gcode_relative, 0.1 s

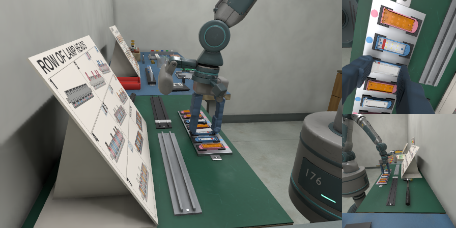R 454 -201 28, 12 -3 -99, 95 -27 12, 48. Base. Camera 783 357 310, -39 -85 -35, -91 40 2

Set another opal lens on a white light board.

G91 G1 X0.0 Y0.5 Z-0.1 A0.0 B0.0 C0.0 S51.2
